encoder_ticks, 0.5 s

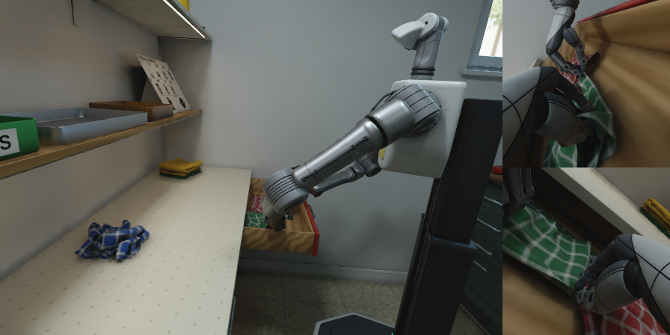R joints 9 41 -48 97 4 -33 43, 558 -232 720, 15 7 -99, 92 36 16, 0, tips 18 44 134, 25 59 136, 6 56 135, -11 52 132. L joints 46 30 -96 81 -10 -6 56, 528 -51 719, 18 -21 -96, -21 95 -24, 0, tips 18 -48 132, 25 -62 133, 6 -59 137, -11 -60 132. Torso joints 800. Base. Camera 164 1074 1313, 38 -89 -26, -91 -41 7
2151,2512,1503,3155,2090,1670,2542,0,18,44,134,25,59,136,6,56,135,-11,52,132,2573,2386,956,2968,1939,1984,2687,0,18,-48,132,25,-62,133,6,-59,137,-11,-60,132,800,0,0,2048

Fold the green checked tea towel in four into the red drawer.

2133,2547,1492,3191,2105,1661,2533,0,18,53,130,23,52,133,6,53,134,-11,52,132,2540,2378,961,3017,1930,1920,2694,0,20,-55,129,24,-55,130,6,-53,134,-11,-60,131,800,0,0,2048
